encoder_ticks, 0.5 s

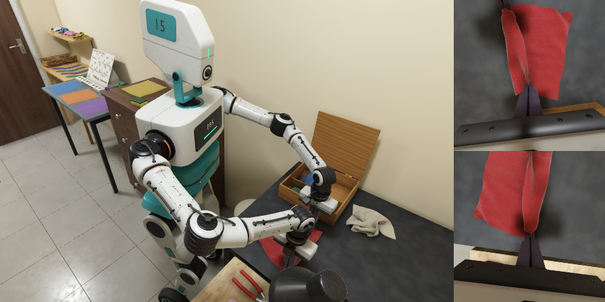R joints 80 29 -98 78 85 -76 -23, 526 -163 36, -1 0 -100, 96 -29 -1, 2. L joints 78 6 -90 54 81 -82 -59, 563 44 46, 0 0 -100, -95 30 1, 2. Torso joints 373. Base. Camera 543 -704 883, -35 74 -58, 91 42 0
2963,2378,936,2936,3010,1178,1789,2,2930,2114,1025,2658,2966,1115,1379,2,373,0,0,2048

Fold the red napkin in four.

3000,2403,954,3008,3024,1134,1829,0,2984,2154,1038,2746,2998,1061,1421,0,375,0,0,2048
